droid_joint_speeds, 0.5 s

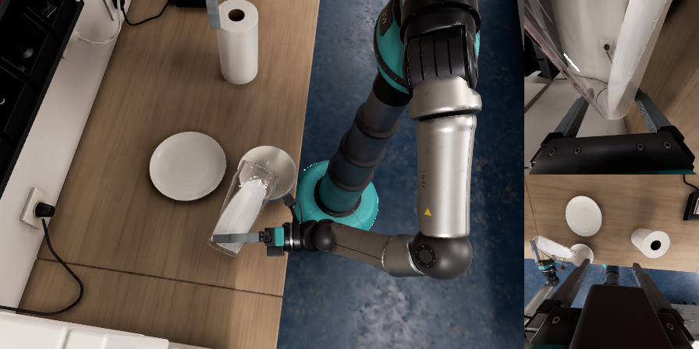R joints 110 8 -84 78 -72 102 -108, 398 47 421, 0 0 -100, 0 -100 0, 80. L joints -31 63 -26 97 -87 -51 -109, 347 410 101, 98 16 -13, -10 -23 -97, 75. Torso joints 499. Camera 242 620 991, 4 -39 -92, -99 -15 1

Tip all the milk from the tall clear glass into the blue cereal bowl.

[0.00, 0.00, 0.00, 0.00, 0.00, 0.00, 0.00, 0.00, -0.02, 0.01, 0.01, 0.02, 0.00, -0.03, -0.06, 0.19, 0.000]
